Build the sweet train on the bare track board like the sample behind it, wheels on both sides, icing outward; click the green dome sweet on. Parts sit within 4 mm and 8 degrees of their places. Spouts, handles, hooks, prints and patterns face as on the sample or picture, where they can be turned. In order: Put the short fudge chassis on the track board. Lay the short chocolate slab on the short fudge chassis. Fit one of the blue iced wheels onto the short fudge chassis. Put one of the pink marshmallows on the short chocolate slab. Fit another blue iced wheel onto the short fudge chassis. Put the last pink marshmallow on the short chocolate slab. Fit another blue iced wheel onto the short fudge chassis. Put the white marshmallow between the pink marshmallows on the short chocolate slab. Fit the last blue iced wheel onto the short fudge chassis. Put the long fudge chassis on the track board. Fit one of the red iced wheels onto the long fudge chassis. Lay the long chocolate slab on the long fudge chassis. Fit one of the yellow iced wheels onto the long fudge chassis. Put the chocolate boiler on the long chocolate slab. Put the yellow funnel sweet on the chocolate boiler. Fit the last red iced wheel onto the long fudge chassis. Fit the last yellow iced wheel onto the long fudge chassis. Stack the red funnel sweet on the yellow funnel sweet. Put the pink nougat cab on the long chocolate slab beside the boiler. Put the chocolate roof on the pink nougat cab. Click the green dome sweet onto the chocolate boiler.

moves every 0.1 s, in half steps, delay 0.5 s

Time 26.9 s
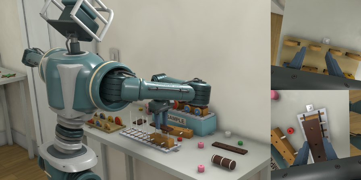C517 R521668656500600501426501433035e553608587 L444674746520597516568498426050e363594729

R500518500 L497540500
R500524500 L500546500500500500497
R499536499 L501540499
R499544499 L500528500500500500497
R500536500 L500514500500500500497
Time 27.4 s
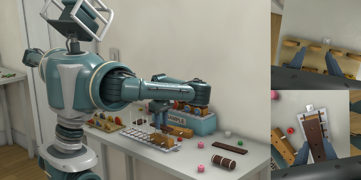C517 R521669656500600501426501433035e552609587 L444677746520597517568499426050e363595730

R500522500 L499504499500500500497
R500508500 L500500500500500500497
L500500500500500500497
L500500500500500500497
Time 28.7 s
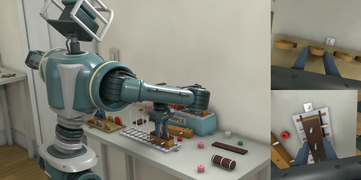C517 R521678656499600502426501433040e551613587 L444685746520597516568499426039e366597731

R516458496 L564474399
R536450491500500500497 L570492393e588554541
R569462483 L573502391e610558542
R594484478499500499497 L572502392
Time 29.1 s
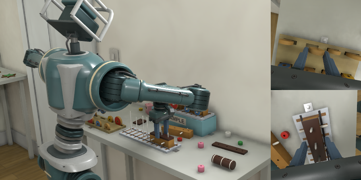C517 R521677656499600502426501433046e552613587 L447673740520597516568499426039e365595731

R610502474 L570504391
R610512474499500499497 L572504389
R610520474 L572504389
R603526475 L572504389e655556470
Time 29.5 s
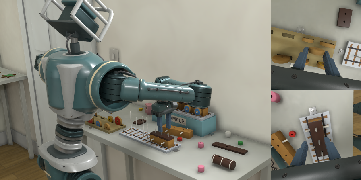C517 R528669654499600502426501433043e553608582 L461670719520597517568499426039e382606739

R583534480 L572504389500500497500e650546453
R556538486 L572504389e642540438
R527536494 L572504389e635524428
R509530497 L572504389e630502425
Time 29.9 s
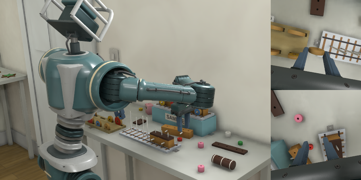C517 R551670649500600501426501433037e554607574 L476670696519597517568499426039e412620740

R500516500500500500500 L567510393e612498420
L560520403
R499500501 L543536429
L527548458
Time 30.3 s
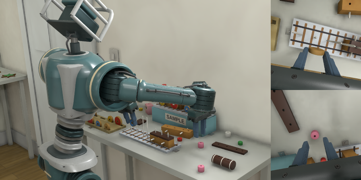C517 R564677646500600501426501433037e553609572 L491671673520596517568499427039e442628728

L512546483
L503534494
L500518500
hold
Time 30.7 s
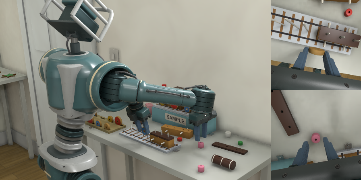C517 R564679646500600501426501433037e553610572 L503675654520596518568499427039e460630712

hold
hold
R500510500 L501504501
R501520499 L503506503
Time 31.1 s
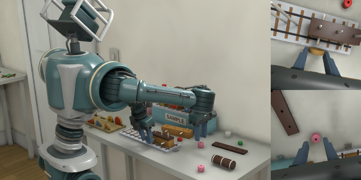C517 R564680646500600501426501433037e553610572 L504683652520596517568499426039e460633710

R501534499 L510504507
R500538500 L515500513
R500534500 L519500518
R500522500 L518500516
R500510500 L515500513
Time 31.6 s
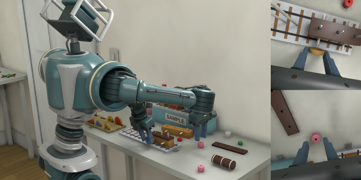C517 R564681646500600501426501433037e553611573 L505683652520596517568499426039e460634710

L511500509
L505500506
R500500500
hold
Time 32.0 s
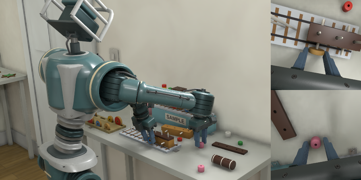C517 R565688646500600501426501433037e552614574 L508684655520596517568499426039e459633711

hold
R500500500500500500485
hold
hold
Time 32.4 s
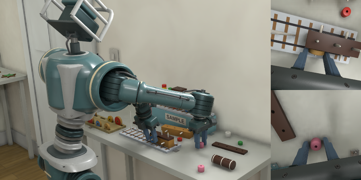C517 R564688646500600501426501433037e552614574 L510684656520596517568499426039e459632711

hold
hold
hold
L500500500500500500511
hold
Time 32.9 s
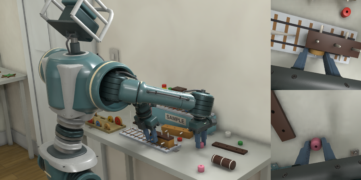C517 R564688646500600501426501433025e552614574 L510684656520596517568498426039e459632712

hold
hold
R500496500
R500486500 L499498499
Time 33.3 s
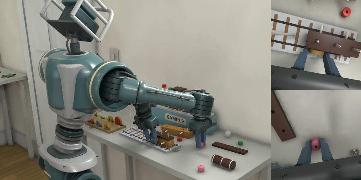C517 R564688646500600501426501433023e552614574 L510684656520596517568498426045e459632712

R494476500 L499492499
R482472501 L497482497e507488502
R460466504 L493474498e507484504
R438456506 L487470501
R419450507 L474472513499500501500
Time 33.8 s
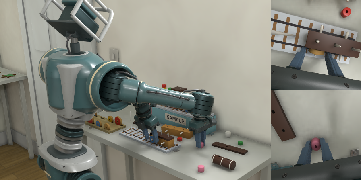C517 R564687646500600501426501433023e552613573 L510684656520596517568499426050e459632712

R411446507 L459478533
R406446508 L440486556497500503500
R409448508e504480521 L424490574496500507500
R419456507e503482524 L414492583494500508500
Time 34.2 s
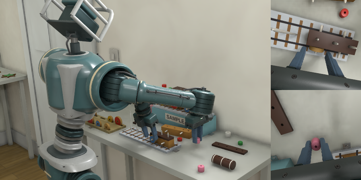C517 R557680646500600501426501433023e553611572 L508679656520596517568498426050e460630712

R436470505 L409492585493500510500
R457488504 L408494586491500511500e375468568
R480506502500500500500 L409494587491500511500e365458558
R494514500 L408494589493500510500e357448546
